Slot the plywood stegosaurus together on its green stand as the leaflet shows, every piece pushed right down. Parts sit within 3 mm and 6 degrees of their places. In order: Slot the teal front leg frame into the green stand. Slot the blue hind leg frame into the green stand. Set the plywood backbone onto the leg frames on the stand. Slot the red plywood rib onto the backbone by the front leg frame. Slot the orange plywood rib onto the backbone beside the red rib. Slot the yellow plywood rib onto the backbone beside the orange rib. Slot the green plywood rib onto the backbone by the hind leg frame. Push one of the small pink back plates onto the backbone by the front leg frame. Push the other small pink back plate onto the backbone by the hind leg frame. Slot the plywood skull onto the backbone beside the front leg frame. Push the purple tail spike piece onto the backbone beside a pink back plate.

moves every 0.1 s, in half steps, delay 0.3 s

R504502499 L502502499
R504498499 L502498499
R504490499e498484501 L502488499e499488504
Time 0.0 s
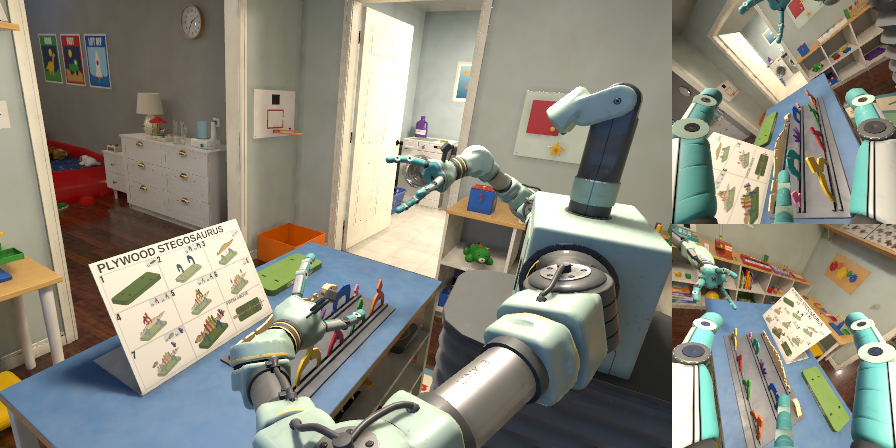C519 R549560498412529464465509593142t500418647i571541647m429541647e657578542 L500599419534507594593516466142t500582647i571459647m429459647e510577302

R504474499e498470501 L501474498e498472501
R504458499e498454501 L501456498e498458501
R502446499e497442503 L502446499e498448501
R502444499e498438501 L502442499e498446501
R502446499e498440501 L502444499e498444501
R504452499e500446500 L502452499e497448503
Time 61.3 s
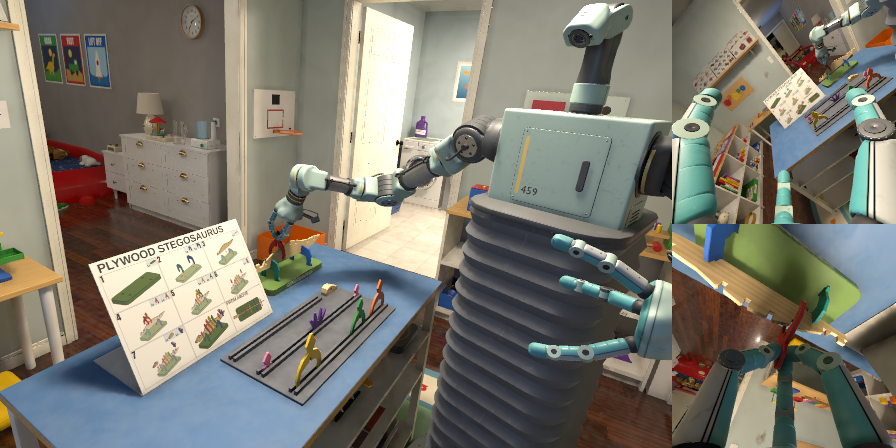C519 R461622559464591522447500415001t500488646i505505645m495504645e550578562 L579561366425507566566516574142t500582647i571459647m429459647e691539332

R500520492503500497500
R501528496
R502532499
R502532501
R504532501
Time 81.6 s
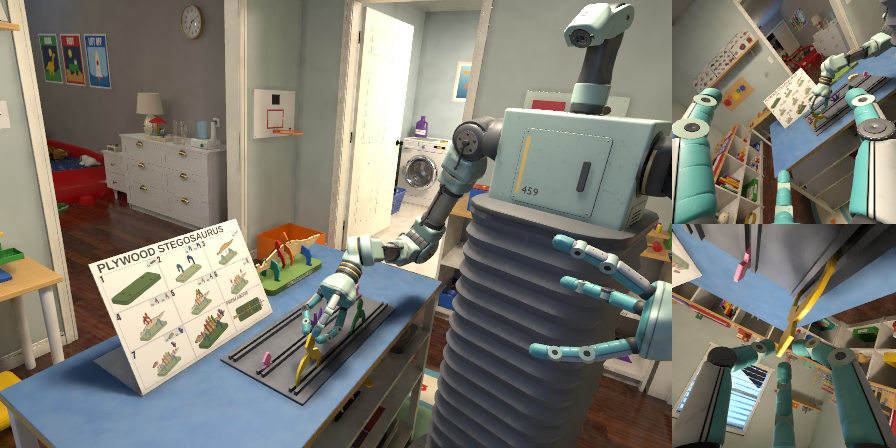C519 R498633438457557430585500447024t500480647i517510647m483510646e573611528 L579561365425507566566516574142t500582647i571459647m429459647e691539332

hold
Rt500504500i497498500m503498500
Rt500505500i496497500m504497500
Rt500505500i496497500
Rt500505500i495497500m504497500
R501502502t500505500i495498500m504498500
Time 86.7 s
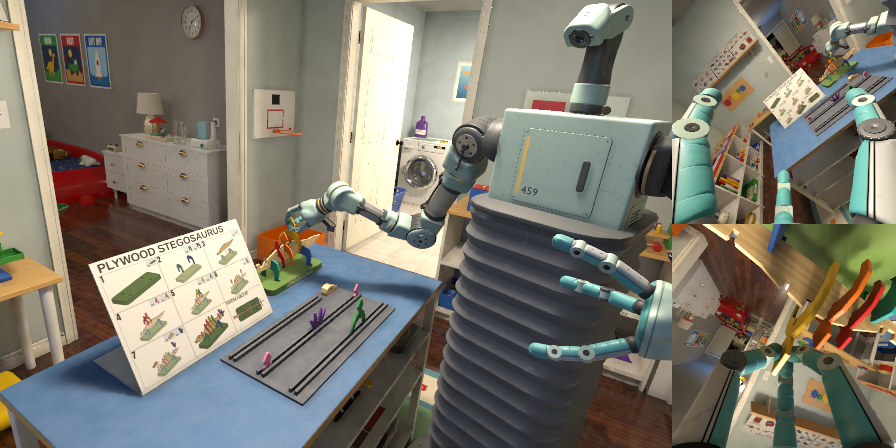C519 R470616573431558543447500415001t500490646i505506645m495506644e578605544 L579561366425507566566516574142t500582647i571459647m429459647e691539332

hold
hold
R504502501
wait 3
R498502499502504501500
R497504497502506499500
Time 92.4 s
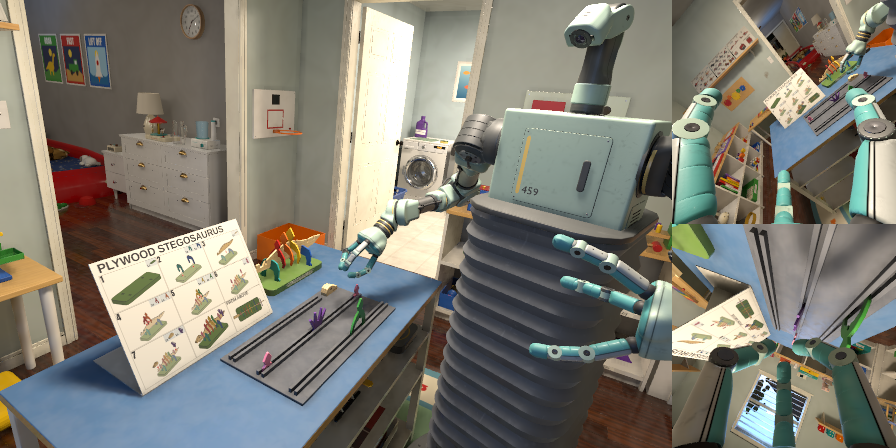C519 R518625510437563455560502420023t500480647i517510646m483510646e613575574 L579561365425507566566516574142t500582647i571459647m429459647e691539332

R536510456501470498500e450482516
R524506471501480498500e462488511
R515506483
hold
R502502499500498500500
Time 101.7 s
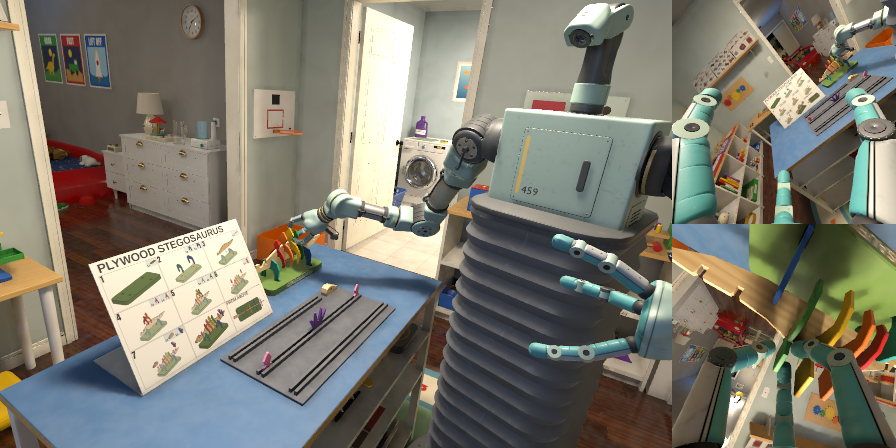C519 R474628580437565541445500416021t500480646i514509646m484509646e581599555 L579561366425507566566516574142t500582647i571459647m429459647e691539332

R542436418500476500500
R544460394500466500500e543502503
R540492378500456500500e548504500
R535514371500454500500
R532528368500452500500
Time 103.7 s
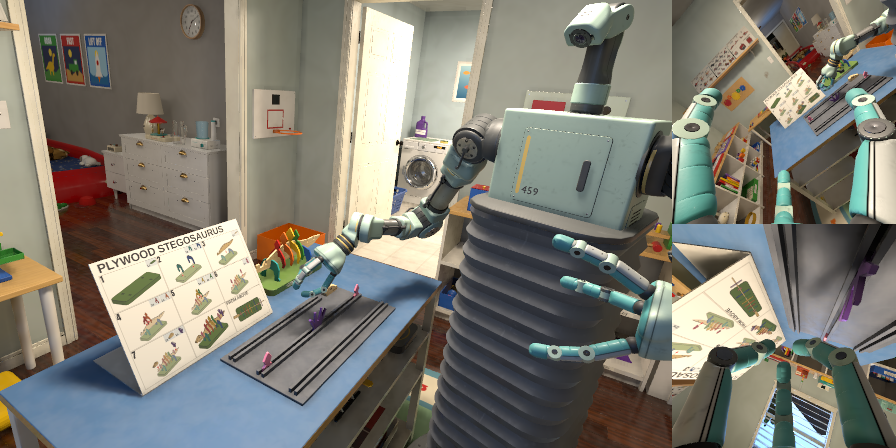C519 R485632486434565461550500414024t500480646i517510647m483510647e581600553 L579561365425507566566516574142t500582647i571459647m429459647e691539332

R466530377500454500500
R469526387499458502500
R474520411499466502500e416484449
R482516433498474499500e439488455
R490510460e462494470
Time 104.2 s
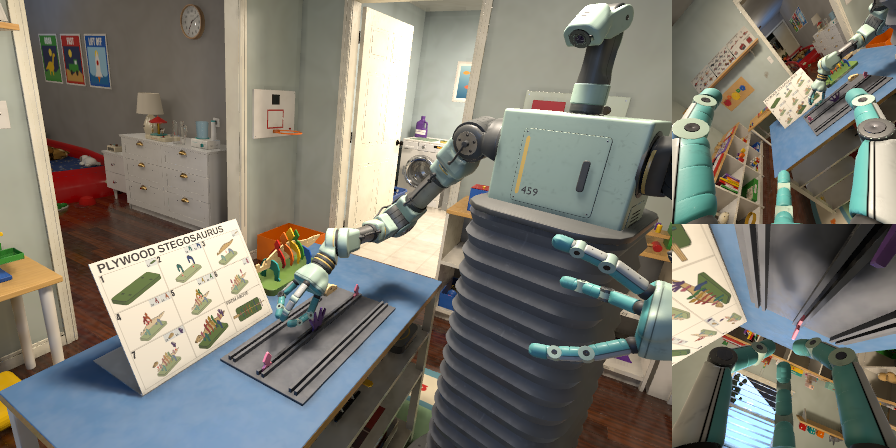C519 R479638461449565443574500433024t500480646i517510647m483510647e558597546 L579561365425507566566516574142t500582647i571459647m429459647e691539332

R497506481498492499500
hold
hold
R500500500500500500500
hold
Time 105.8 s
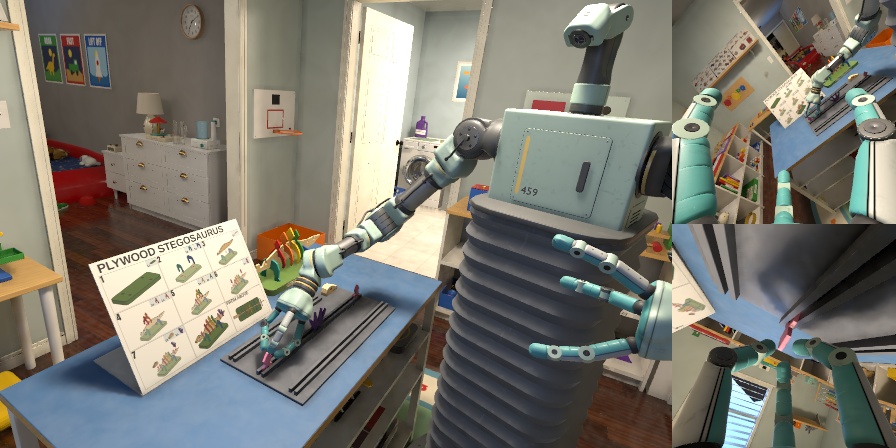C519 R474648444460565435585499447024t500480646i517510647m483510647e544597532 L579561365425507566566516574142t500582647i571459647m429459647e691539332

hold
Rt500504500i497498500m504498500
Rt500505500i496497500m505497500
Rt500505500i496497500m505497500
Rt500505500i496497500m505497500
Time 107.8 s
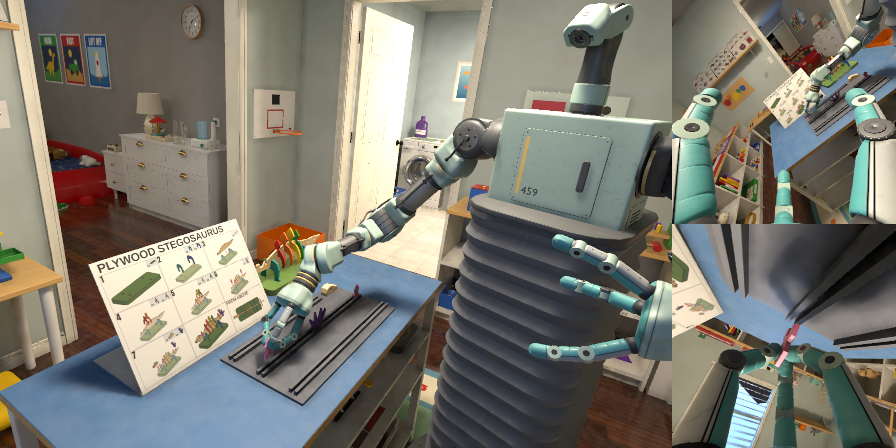C519 R473645445458565437583500444001t500489646i506505644m495505645e545598533 L579561365425507566566516574142t500582647i571459647m429459647e691539332

R514480615500550500500e590528519
R512480615500550500500e583524513
R508482614500550500500e577522507
R502480612500548500500e568520499
R498480611500548500500e556520492
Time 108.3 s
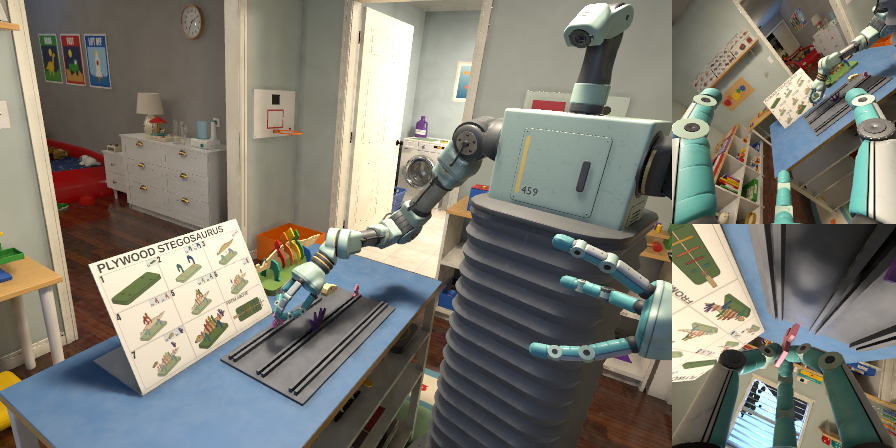C519 R475637469439565454560500420001t500489646i506505644m495505645e562601542 L579561366425507566566516574142t500582647i571459647m429459647e691539332

R492480610500548500500
R488482609500550500500
R480480609501550502500
R474480607502550501500
R469480605500548500500
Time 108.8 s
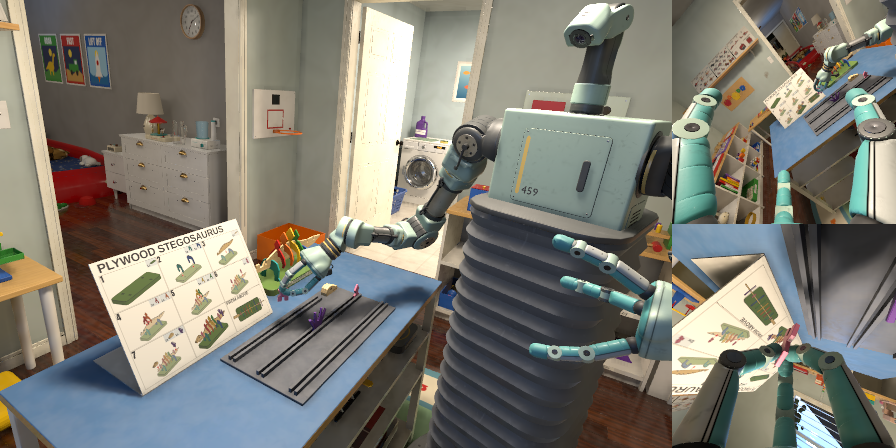C519 R475633492427565477529499404001t500489646i506505644m495505645e576605543 L579561365425507566566516574142t500582647i571459647m429459647e691539332

R463480604500548500500
R461482603500548500500e471512461
R455480602502548501500
R453480601500550500500
R449480602502550501500
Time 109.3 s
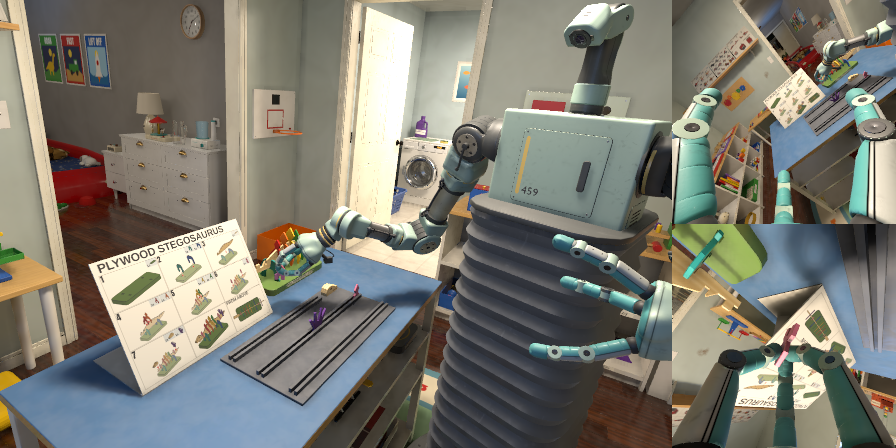C519 R469628514424565503496499400001t500489646i506505644m495505645e577608539 L579561365425507566566516574142t500582647i571459647m429459647e691539332

R449480602500548500500
R452488597500546500500
R457498586500540500500
R470518560500530500500
R482530537502518501500
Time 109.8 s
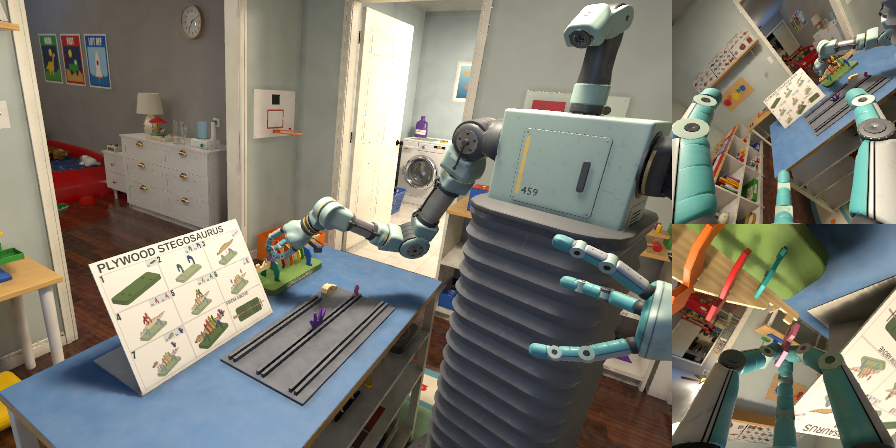C519 R459624536429565529462500407001t500489646i506505644m495505645e568609532 L579561365425507566566516574142t500582647i571459647m429459647e691539332

R496530515
R500520506
hold
hold
hold
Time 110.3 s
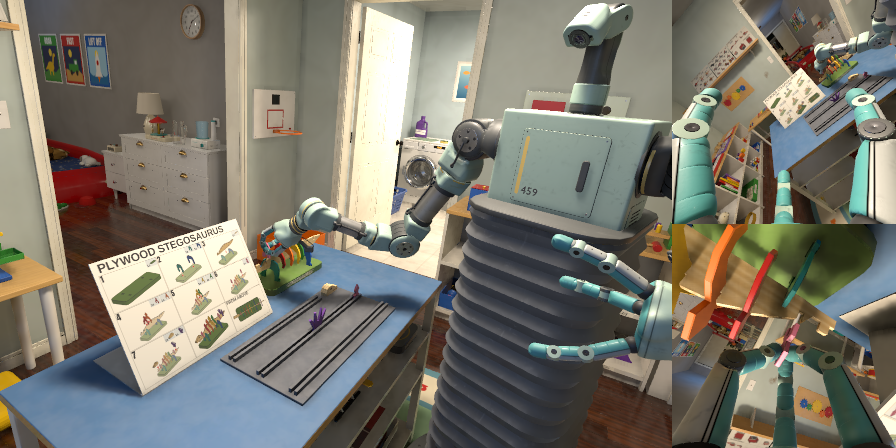C519 R454627546435564541447500415001t500489646i506505644m495505645e560607529 L579561366425507566566516574142t500582647i571459647m429459647e691539332

R498504499500504500500
R497508497502506501500
R495516497
R497524497502506501500
R500530500
R502532501
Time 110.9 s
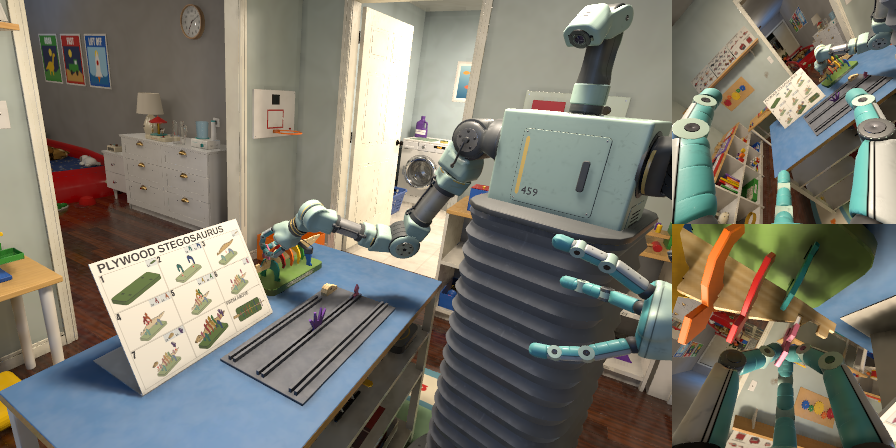C519 R453629546436564542445501416001t500489646i506505644m495505645e560607528 L579561366425507566566516574142t500582647i571459647m429459647e691539332

R502532501
R501530502
R501522502
R501514502
hold
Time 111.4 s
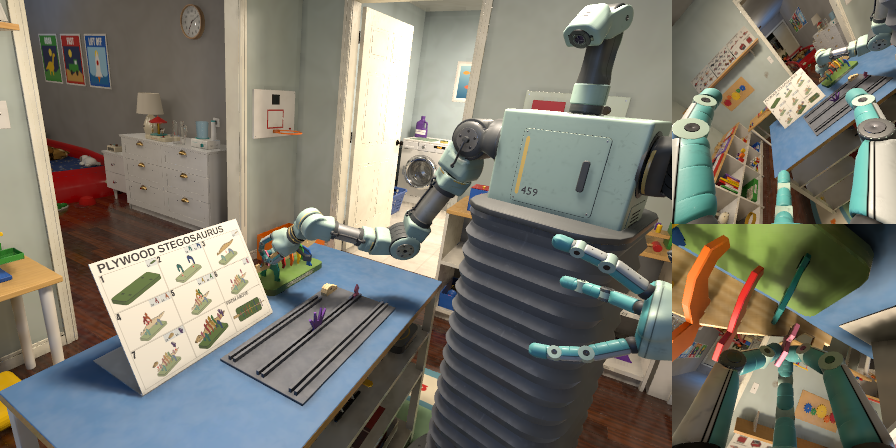C519 R453634546437564544444501417001t500489646i506505644m495505645e560608526 L579561366425507566566516574142t500582647i571459647m429459647e691539332

hold
hold
R501502502t500517490i483489487m518488486
R501500502t500506497i494496496m507496496
Rt500499500i501500500m499500500
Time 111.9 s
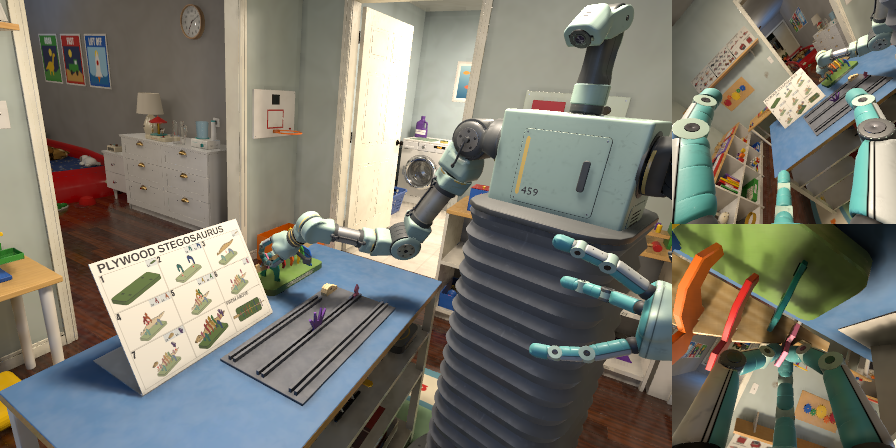C519 R453636546437564544444501417001t500489646i506505644m495505645e560608527 L579561365425507566566516574142t500582647i571459647m429459647e691539332

Rt500498500i502501500m498501500
Rt500497500i502501500m497501500
Rt500496500i503502500m497501500
Rt500493500i506503501m491504501
Rt500492500i507503501m491503501
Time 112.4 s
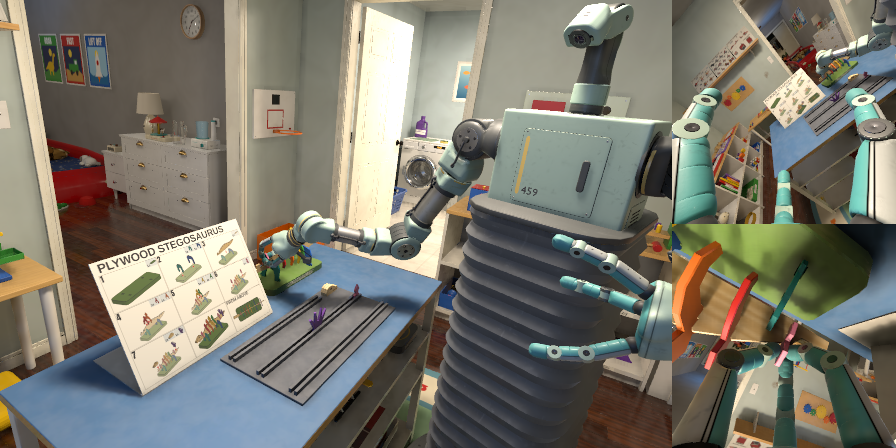C519 R453636546437564544444501417006t500487646i508506645m493507645e560608527 L579561365425507566566516574142t500582647i571459647m429459647e691539332

Rt500492501i506502502
Rt500493501i504501501
R506492500t500494502
R513476497t500494502
R530454497498506499500t500495502
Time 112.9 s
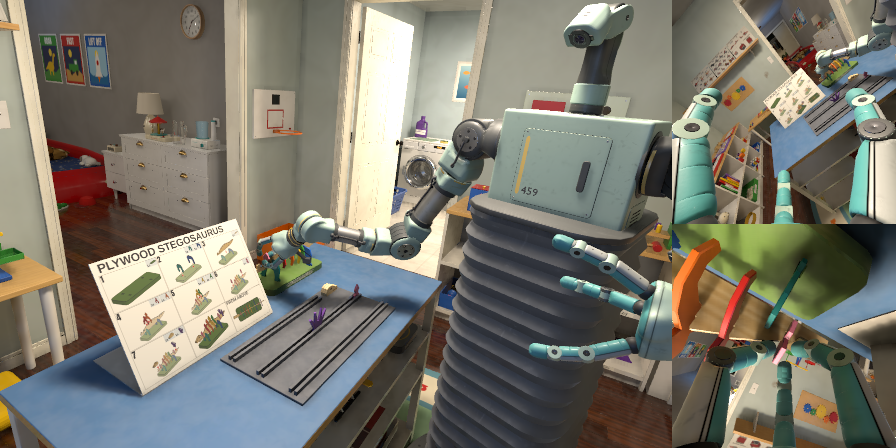C519 R453636546437564544444501417022t500481645i515510646m484510646e560608527 L579561365425507566566516574142t500582647i571459647m429459647e691539332

R549436500496514499500t500501501
R572434508496526499500t500504500
R590444521494536498500t500505499
R593460530494542498500
R589470533494542498500
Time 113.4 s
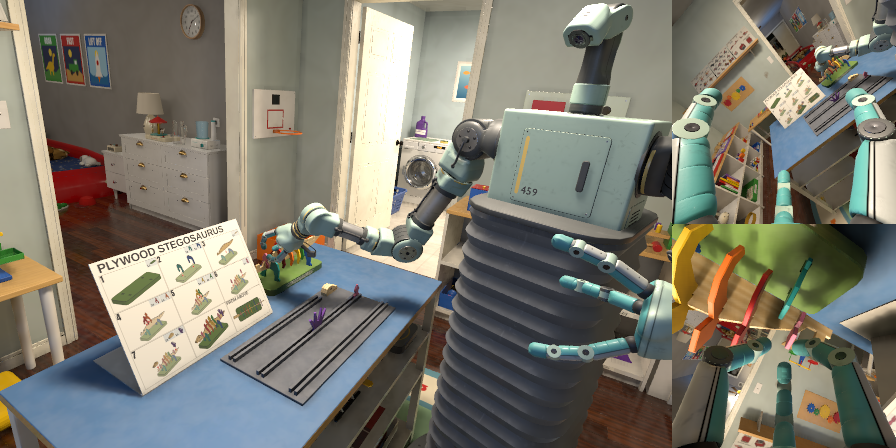C519 R458628545439564546441500420026t500476647i517510646m483510646e561609525 L579561366425507566566516574142t500582647i571459647m429459647e691539332

R573480529496534499500
R554486522498526499500
R535492515498518499500
hold
R509500504
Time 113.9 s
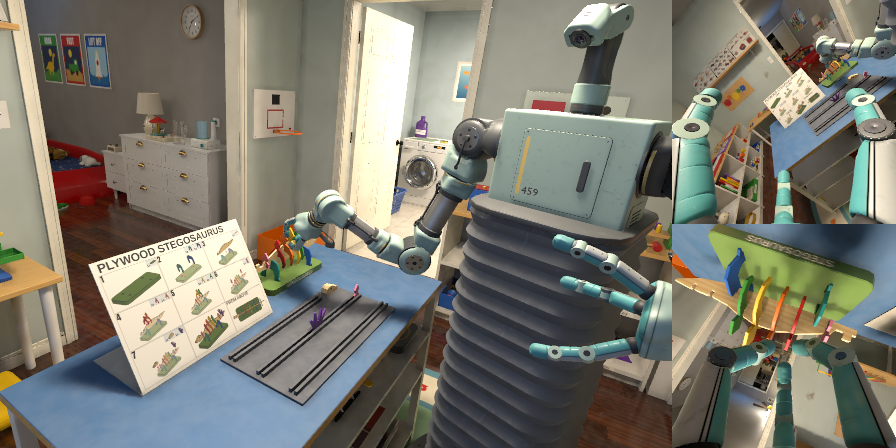C519 R475620551452567557422498437024t500480646i517510646m483510646e566613513 L579561365425507566566516574142t500582647i571459647m429459647e691539332

hold
hold
hold
B502501499
B508503496
B518507492
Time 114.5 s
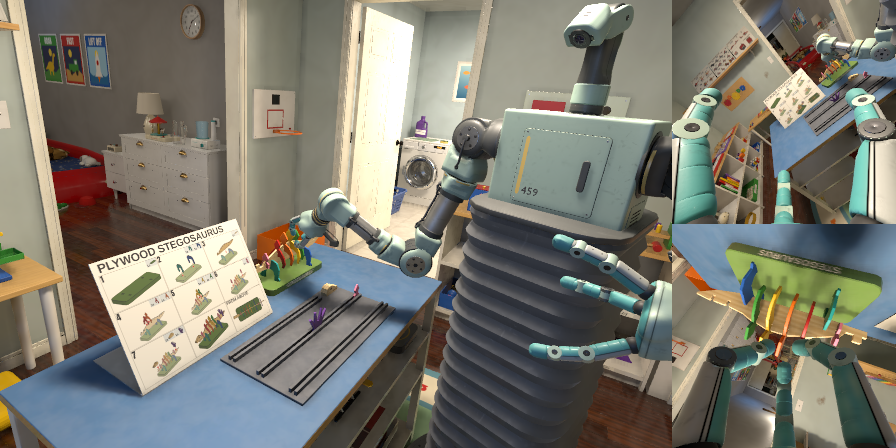C519 R479619552456567559419498442024t500480646i517510646m483510646e566614510 L579561365425507566566516574142t500582647i571459647m429459647e691539332

B528510488
B537514484
B544516481
B550519478
B555520476
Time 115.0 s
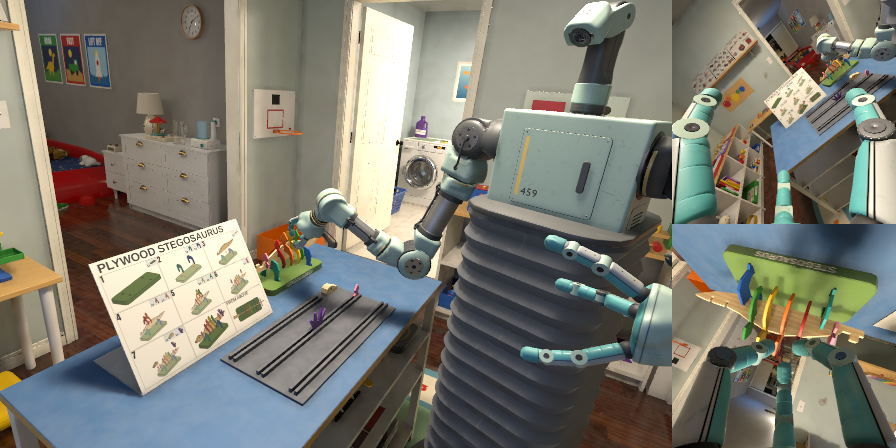C519 R478619549457567560417497444024t500480646i517510646m483510646e564614505 L573560361426507567567517572142t500582647i571459647m429459647e685539326

B559521474
B560521473
B559521474
B557520475
B553519477
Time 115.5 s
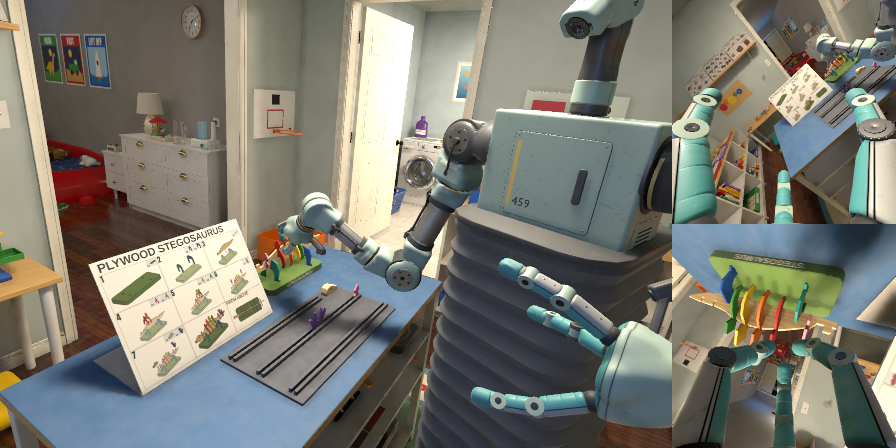C519 R471619536462567564413498451024t500480646i517510646m483510646e554614488 L551561340432507573573516566142t500582647i571459647m429459647e661539299

B547517479
B540515482
B532512486
B522508490
B512504494
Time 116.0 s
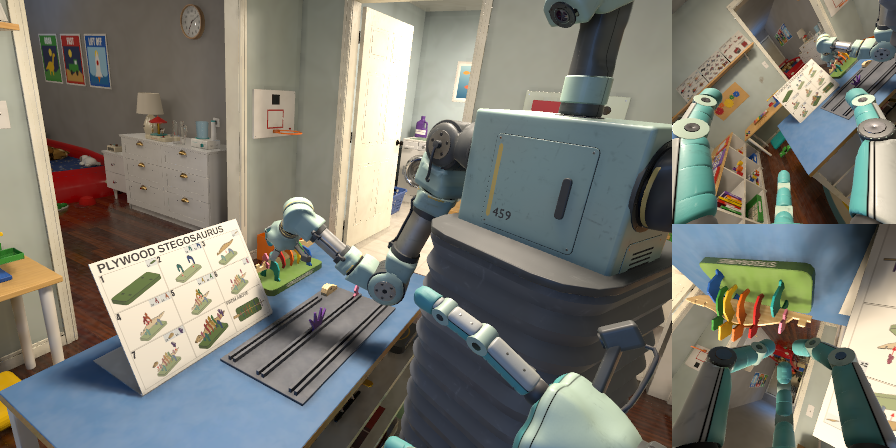C519 R463619525468567567409498458024t500480646i517510646m483510646e542614469 L527561323438507578578516560142t500582647i571459647m429459647e634539272

hold
hold
hold
hold
hold
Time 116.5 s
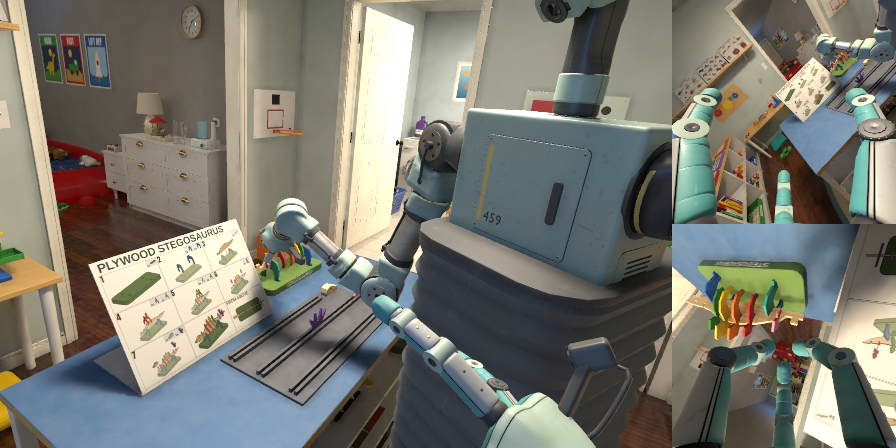C519 R461619522469567567408498460024t500480646i517510646m483510646e538614463 L519561319440507580580516558142t500582647i571459647m429459647e623539263

hold
hold
hold
hold
hold
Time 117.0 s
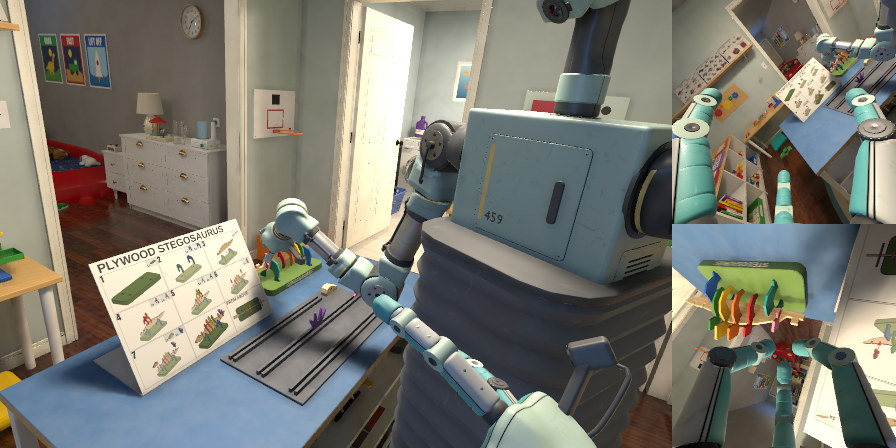C519 R460619522469567567408498460024t500480646i517510646m483510646e537614463 L519561319440507580580516558142t500582647i571459647m429459647e622539263

hold
hold
R516508502498506499500
R534512505498514499500
R558520509496524499500
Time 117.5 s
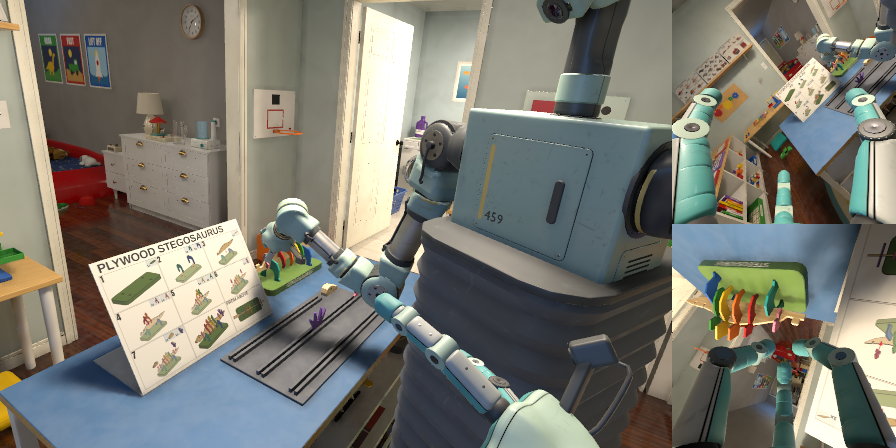C519 R461619523469567567408498460024t500480646i517510646m483510646e537614463 L519561319440507580580516558142t500582647i571459647m429459647e622539263

R576526511496532501500
R590532513494540500500
R598536513494544500500
R602536514494546498500
R604538514494546498500
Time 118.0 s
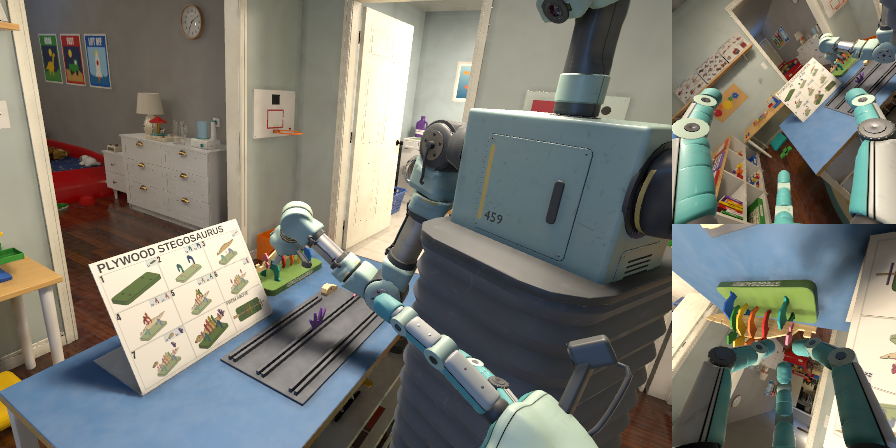C519 R468622523477568569405498470024t500480646i517510646m483510646e539615459 L519561319440507580580516558142t500582647i571459647m429459647e622539263

R603536516494546498500
R603538516492546498500e511504472
R603538516492546498500
R602538514492546498500
R604538514494546498500
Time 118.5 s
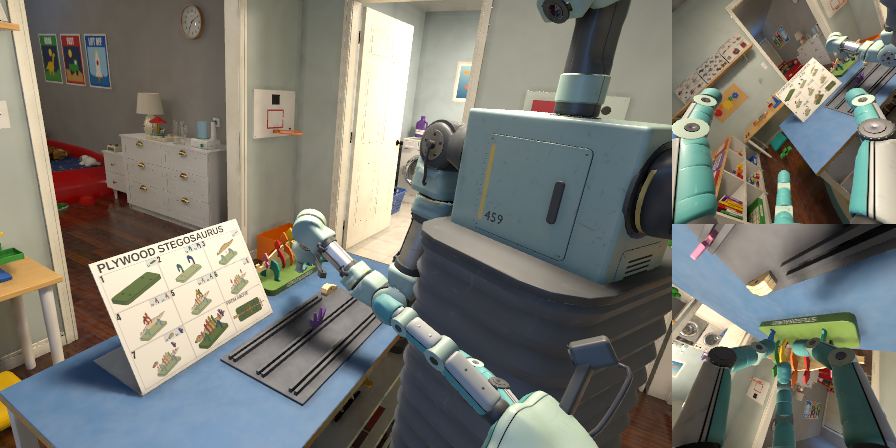C519 R491629526501572570400497504024t500480646i517510646m483510646e544616450 L519561319440507580580516558142t500582647i571459647m429459647e622539263

R601536516494544498500
R597536515494542498500
R587532514494538498500
R569526512496532499500
R551520509496522499500
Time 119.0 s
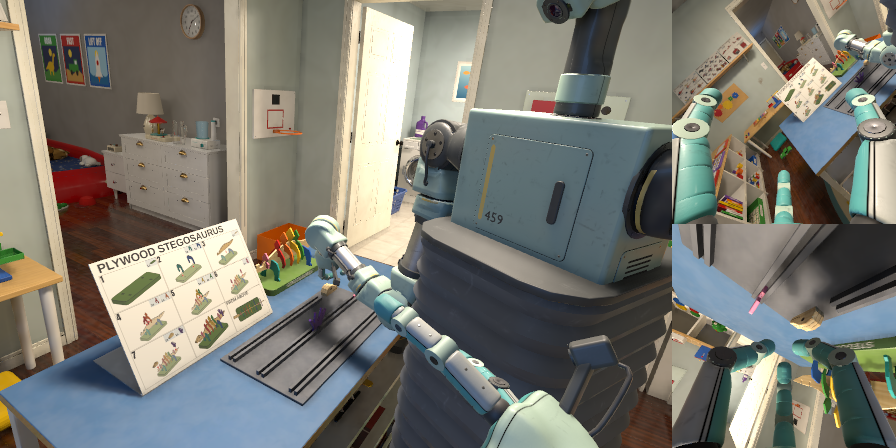C519 R513637529523575562407498536024t500480646i517510646m483510646e546617446 L519561319440507580580516558142t500582647i571459647m429459647e622539263

R531512506498514499500
hold
hold
hold
hold
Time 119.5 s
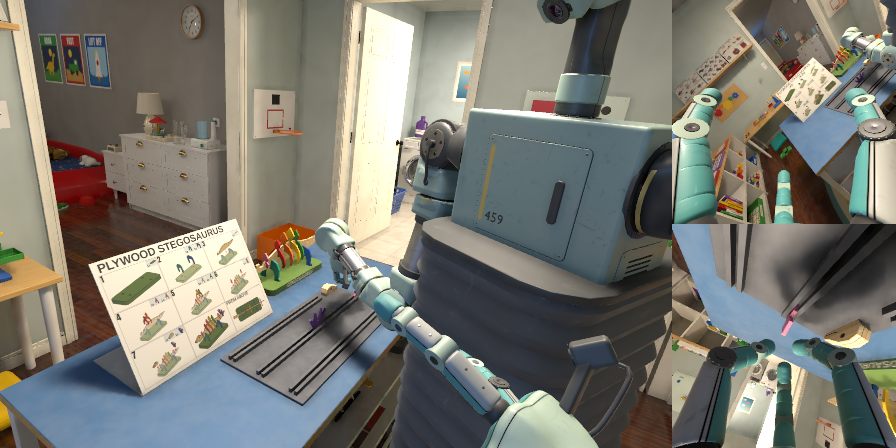C519 R525640530534576555414500552024t500480646i517510646m483510646e546617445 L519561319440507580580516558142t500582647i571459647m429459647e622539263

hold
R501504502
R499504504
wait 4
R502518507498500501500
R505534514e515502514
R508552518
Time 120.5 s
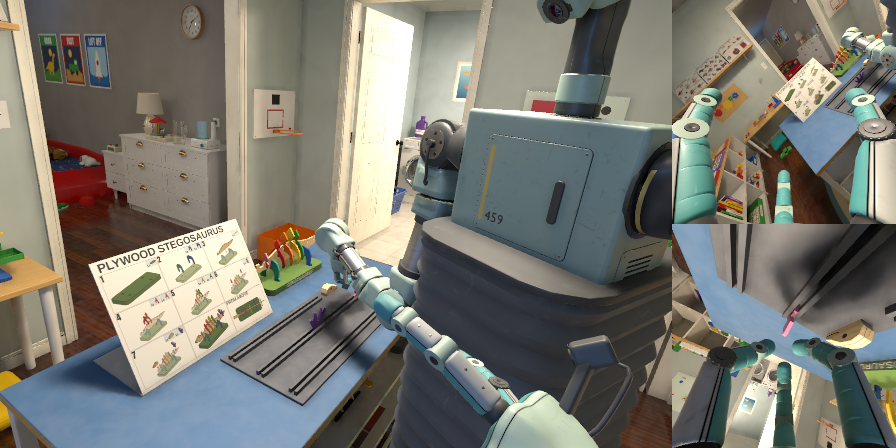C519 R525641530534576555415500553024t500480646i517510646m483510646e545617445 L519561319440507580580516558142t500582647i571459647m429459647e622539263

R509558521
R512556518
R511548513
R510532509
R505518503
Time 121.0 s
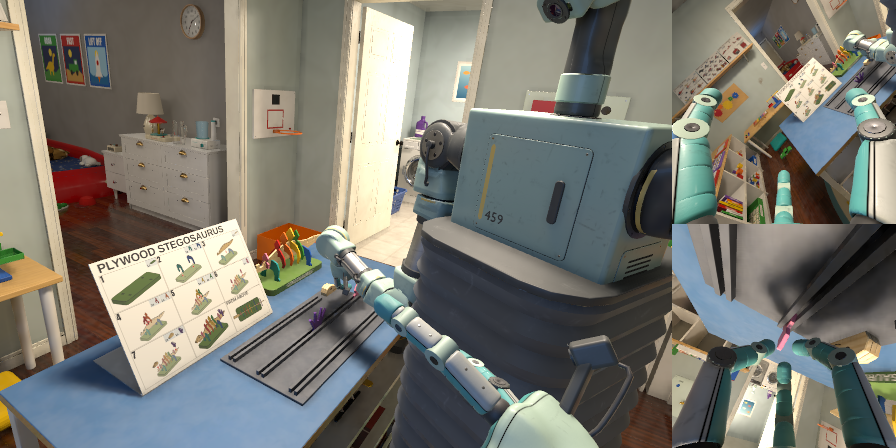C519 R526648533534577554415500553024t500480646i517510646m483510646e549617447 L519561319440507580580516558142t500582647i571459647m429459647e622539263

hold
hold
hold
Rt500504500i497498500m503498500
Ri496498500
Rt500504500i496498500m503498500
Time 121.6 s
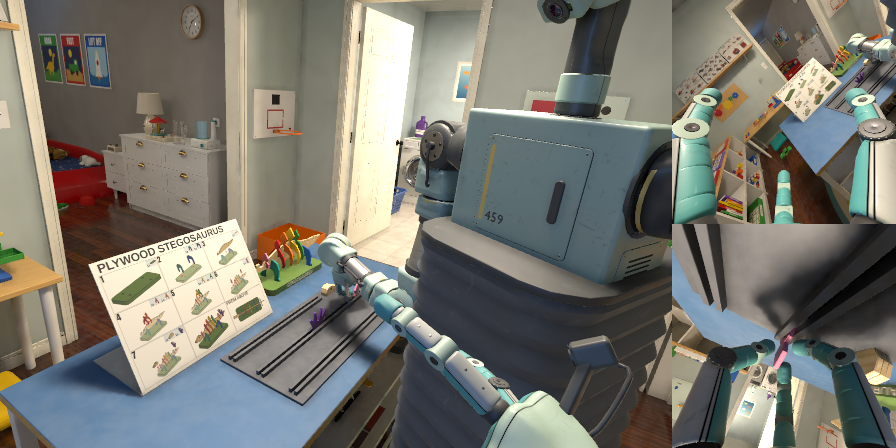C519 R527653534534577554415500553024t500480646i517510646m483510646e552617449 L519561319440507580580516558142t500582647i571459647m429459647e622539263

Rt500504500i496498500m504498500
Rt500504500i496497500m504498500
Rt500504500i496497500m504498500
Rt500505500i496497500m504497500
Rt500501500i499499500m500499500
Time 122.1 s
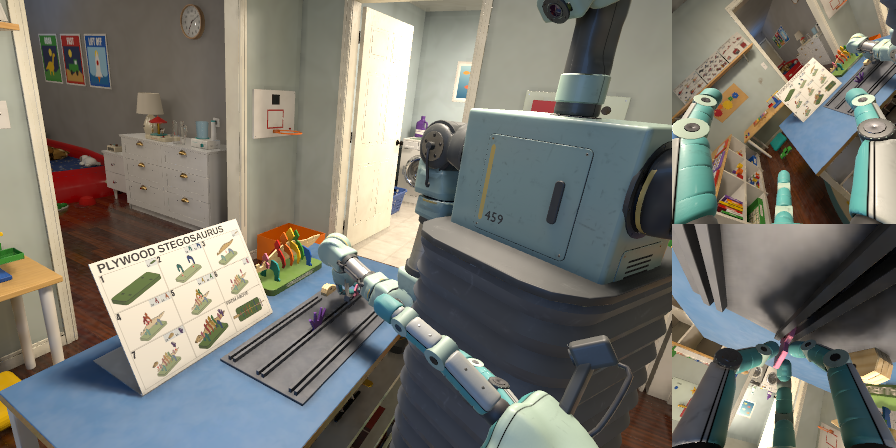C519 R527653534534577554415500553013t500486646i512507647m487508646e552617449 L519561319440507580580516558142t500582647i571459647m429459647e622539263

Rt500509495i489493493m510493493
Rt500517489i479487484m520487485
R501500502t500523485i475484478m525484479
R501482502i479485482m521485483
R499462504500498500500i479484482
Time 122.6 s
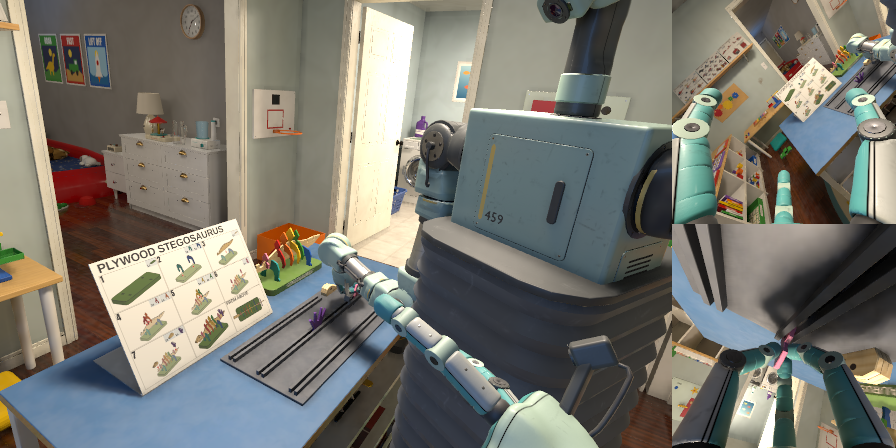C519 R527653534534577554415500553004t500488646i506505645m493506645e552617449 L519561319440507580580516558142t500582647i571459647m429459647e622539263

R492444514500490500500m522485482
R483438527500482500500
R472446544500470500500i477485481
R465460557500460500500
R461472564500454500500e531498570
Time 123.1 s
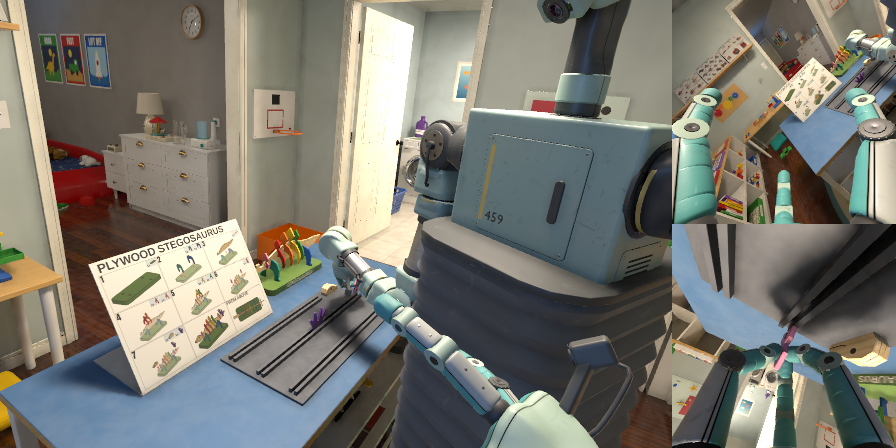C519 R527648535533577555414500552001t500489646i505505644m494505644e550617449 L519561319440507580580516558142t500582647i571459647m429459647e622539263

R458478566500452500500
R458478566500452500500
R458478566500452500500
R458478566499452502500
R458478568499452502500
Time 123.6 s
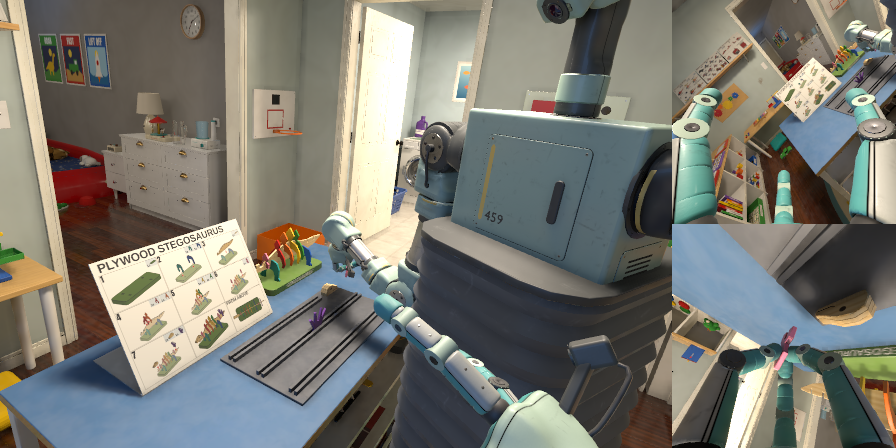C519 R520639545518577561404500528001t500489646i505505644m494505644e553617460 L519561319440507580580516558142t500582647i571459647m429459647e622539263

R458478568499452502500
R460478568499452502500
R460476566499452502500
R460478566499452502500
R458476566502450501500
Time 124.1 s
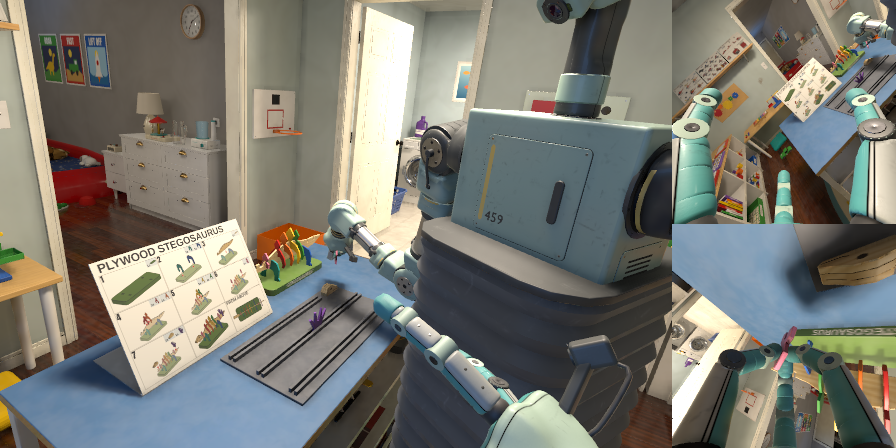C519 R510634559497577564400500494001t500489646i505505644m494505644e560613476 L519561319440507580580516558142t500582647i571459647m429459647e622539263

R458476568502450501500
R458476568502450501500
R458476568499452502500
R460478568499452502500t500521487
R460476568499452502500
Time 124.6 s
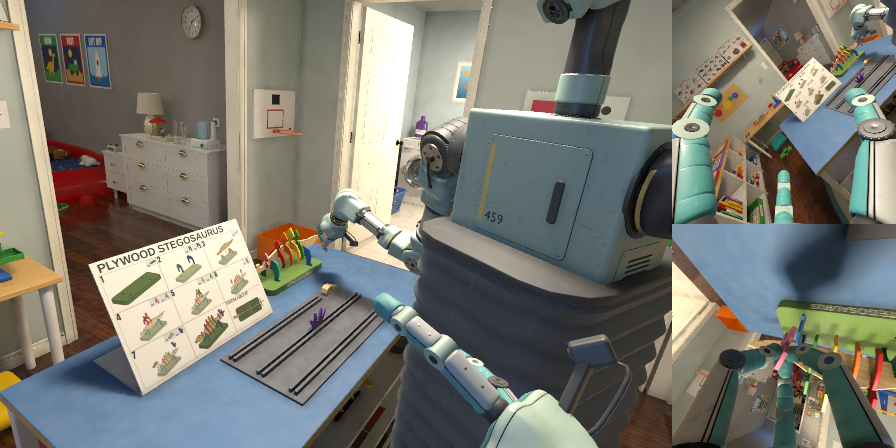C519 R500628573473577558409501458001t500489646i505505644m494505644e567605495 L519561319440507580580516558142t500582647i571459647m429459647e622539263

R460476568500452500500
R458478568500452500500
R461484564500454500500e461432562
R465496557499460502500
R477514542501472502500
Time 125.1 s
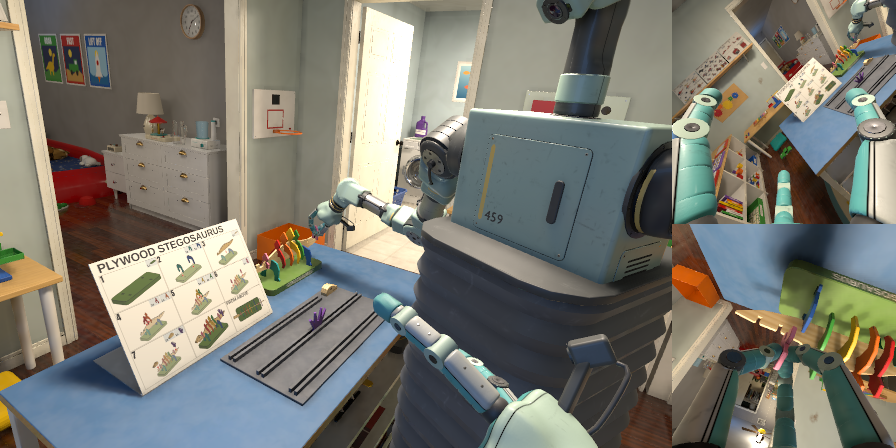C519 R491624587455577546429500430001t500489646i505505644m494505644e569591512 L519561319440507580580516558142t500582647i571459647m429459647e622539263

R488530524502484501500
R496530509502492501500
hold
hold
hold
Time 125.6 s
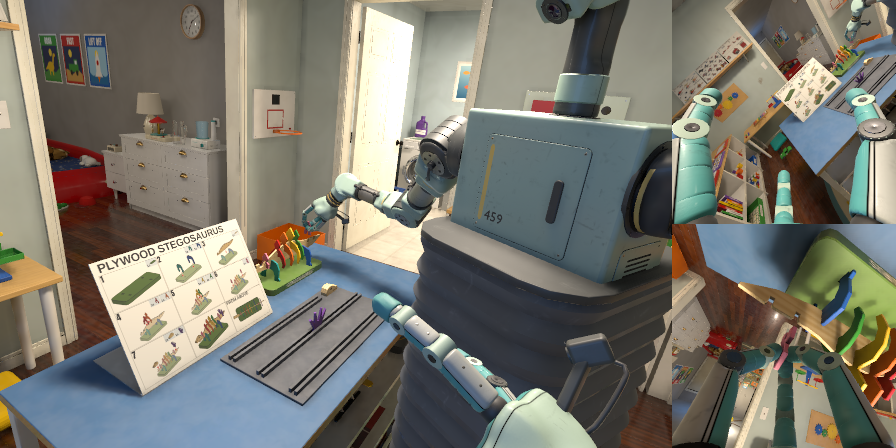C519 R484624596446577535446500416001t500489646i505505644m494505644e561580522 L519561319440507580580516558142t500582647i571459647m429459647e622539263

hold
hold
hold
R504502499
R505500497
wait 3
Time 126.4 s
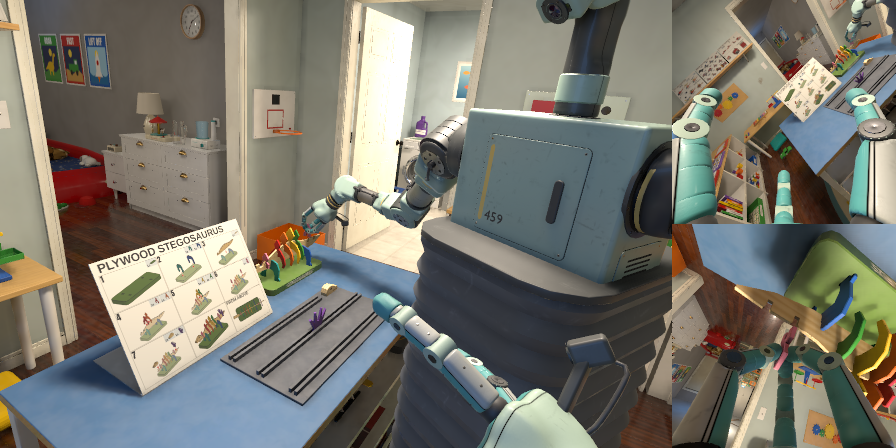C519 R484626596445576534447500415001t500489646i505505644m494505644e560581521 L519561319440507580580516558142t500582647i571459647m429459647e622539263

hold
R500508500499502496500
R501516498500504494500
R501528498
R501536498
R502540499500502500500
R502538499
